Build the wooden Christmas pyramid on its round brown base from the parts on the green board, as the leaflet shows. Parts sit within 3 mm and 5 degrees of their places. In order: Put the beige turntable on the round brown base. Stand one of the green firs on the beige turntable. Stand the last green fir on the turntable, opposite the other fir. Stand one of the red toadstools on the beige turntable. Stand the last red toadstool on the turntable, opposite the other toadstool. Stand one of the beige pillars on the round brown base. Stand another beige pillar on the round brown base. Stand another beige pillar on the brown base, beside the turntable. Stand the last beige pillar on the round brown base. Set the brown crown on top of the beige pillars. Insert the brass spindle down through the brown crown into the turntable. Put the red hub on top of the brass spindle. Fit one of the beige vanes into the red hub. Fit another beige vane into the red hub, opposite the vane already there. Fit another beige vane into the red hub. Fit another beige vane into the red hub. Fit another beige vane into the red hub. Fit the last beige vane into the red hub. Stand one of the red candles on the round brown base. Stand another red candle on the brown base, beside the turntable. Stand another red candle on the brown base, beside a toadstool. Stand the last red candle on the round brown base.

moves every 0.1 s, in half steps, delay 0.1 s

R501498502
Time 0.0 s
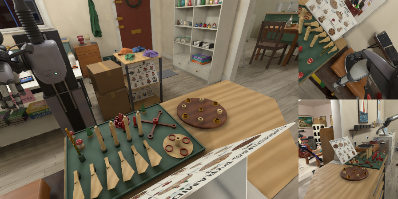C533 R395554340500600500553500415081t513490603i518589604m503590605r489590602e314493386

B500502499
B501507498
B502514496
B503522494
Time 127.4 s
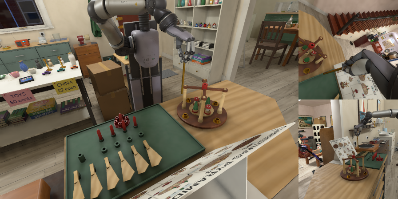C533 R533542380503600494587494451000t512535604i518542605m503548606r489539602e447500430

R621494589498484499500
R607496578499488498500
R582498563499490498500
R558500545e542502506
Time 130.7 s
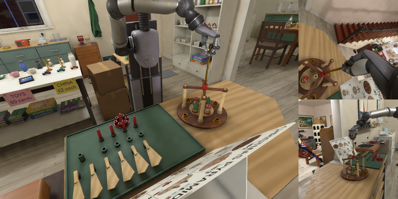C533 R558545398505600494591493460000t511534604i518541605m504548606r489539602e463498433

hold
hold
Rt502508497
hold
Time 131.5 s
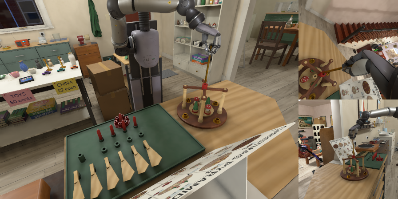C533 R558544398504600492591493460000t512534604i518541605m504548606r489539602e464497434

hold
hold
hold
R502500501498500501500
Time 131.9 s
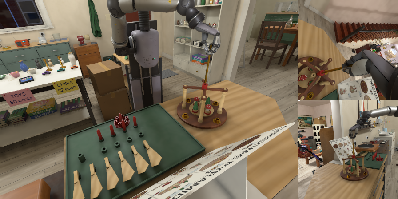C533 R557544398503599489592493460000t512534604i518541605m504548606r489539602e464496435

R503500503496500501500t503508498
R501502504
R501502502t502509497
R500506500
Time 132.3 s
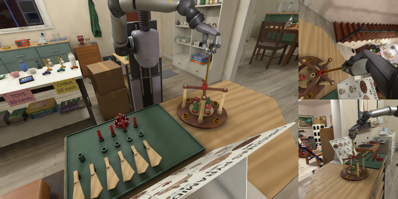C533 R558544398502599487592493461000t512534604i518541605m504548606r489539602e464496436

R500508500
R501514502
R501516502m500494497
R499514502
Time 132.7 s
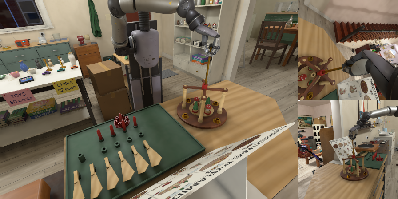C533 R558547398502599488592493460000t512535604i518541605m504548606r489539602e465496435

hold
hold
R501498502
hold
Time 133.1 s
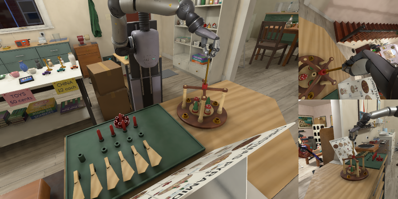C533 R558548398502599487592493460000t512535604i518542605m503548605r489539602e465496435

R501500502
R501512502
R501528502
R501548502
R501562502
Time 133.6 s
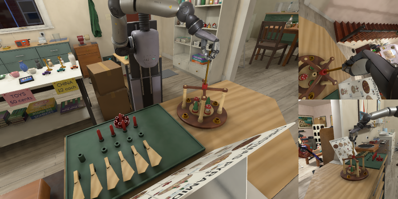C533 R558552398502599487592493460000t512535604i518542605m503548605r489539602e465497435

R501572502
R501574502
R501570502
R501560502e517510495
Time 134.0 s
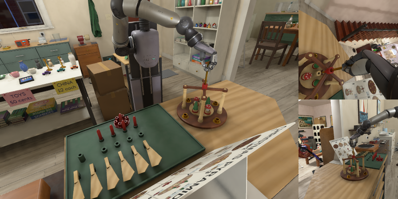C533 R558565398502599488592493460000t512535604i518542605m503548605r489539602e468498435

R500544500
R500532500
R501524502
R501522502
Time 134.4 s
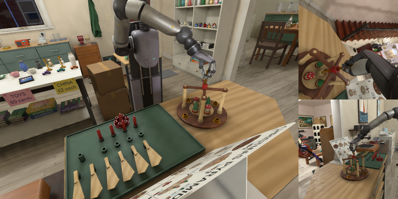C533 R558572398502599488592493461000t512535604i518542605m503548605r489539602e471499434

R501522502
R501522502
R501520502
R501514502
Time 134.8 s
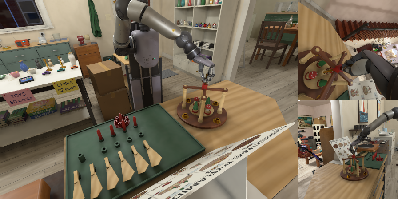C533 R558576398502599487592493461000t512535604i518542605m503548605r489539602e473500434

R501508502
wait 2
R500502500
hold
Rt501506498i499497499m500496498
Rt500502500i500499500m500498500
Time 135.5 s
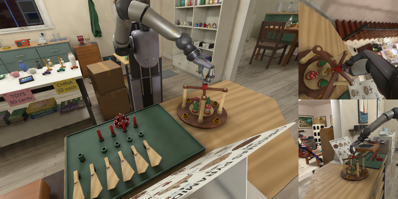C533 R558576398503599487592492461000t512534604i518542605m503548605r489539602e473500435

Rt500499500i500501500m500501500r500501500
Rt500498500i500503500m500502500r500503500
Rt501497499i500505500m500503499r500504500
Rt501496500i500506500m500504500r500505500
Rt501489500i501517500m501511499r499518500
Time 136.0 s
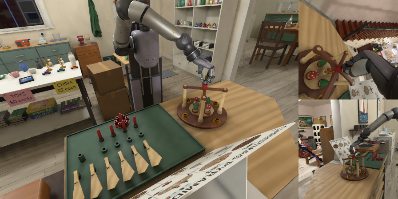C533 R558577398502599488592493460003t512531604i517543606m503551605r489543602e473500435

Rt501482500i500524499m501518500r500522501
Rt500484500i500518500m500513500r500517500
Ri500511500r501510500
Rr500505499
